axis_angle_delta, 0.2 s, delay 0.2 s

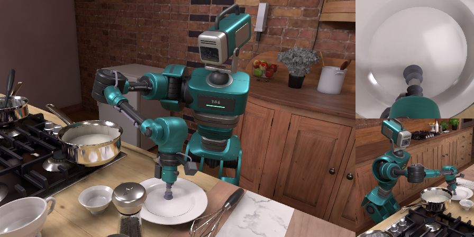R 509 -64 2, 29 8 -95, 84 -50 21, 0. Camera 1048 70 442, -91 -21 -35, -24 97 6

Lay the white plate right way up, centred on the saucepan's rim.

position: -0.3 -0.7 4.0; rotation: 0.14 -0.51 -0.85 0.5
